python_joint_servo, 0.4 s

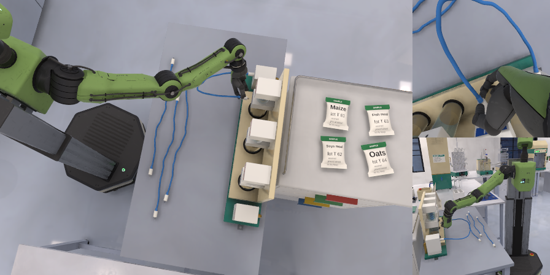R joints 42 46 44 -99 -82, 380 -678 170, -63 -69 -35, 27 23 -93, 3, tips 19 34 106, 22 58 108, 6 46 62, -10 44 55. Torso joints 704. Base. Camera -109 -754 1533, 20 10 -97, 43 -90 -1
arm.servo_j([0.740, 0.807, 0.768, -1.730, -1.435])
arm.gripper.move(0.003)
arm.move_thumb(0.019, 0.034, 0.106)
arm.move_index(0.022, 0.058, 0.108)
arm.move_middle(0.006, 0.046, 0.062)
arm.move_ring(-0.010, 0.044, 0.055)
torso.move(0.704)
base.move(0.000, 0.000, 0.000)

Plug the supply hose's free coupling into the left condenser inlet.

arm.servo_j([0.746, 0.807, 0.759, -1.728, -1.437])
arm.gripper.move(0.000)
arm.move_thumb(0.019, 0.044, 0.101)
arm.move_index(0.020, 0.047, 0.102)
